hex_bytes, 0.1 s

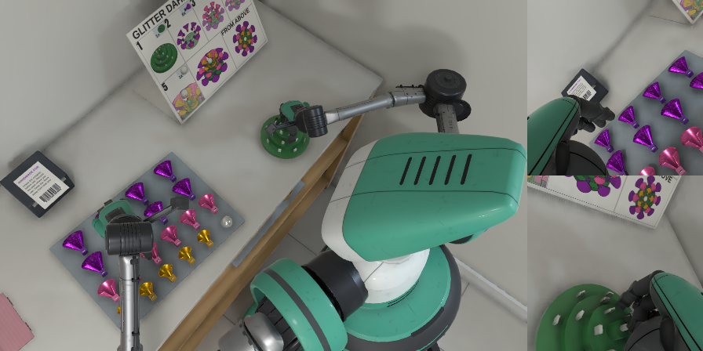R 150 1091 687, 0 100 0, -27 0 96, 37, tips 15 11 124, 15 83 126, 6 44 73, -10 40 65, -21 39 59. L -197 906 307, 6 100 -7, 59 -9 -80, 96, tips 15 12 123, 21 -106 124, 4 -106 125, -13 -107 122, -28 -104 102. Camera 1938, 7 89 44, 100 -8 0

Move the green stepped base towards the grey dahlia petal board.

800800800800800800C787FF82D7E680C7D37E78008008008008007F1800800800800800800800800800000800800800800800800800800800800800800800800800
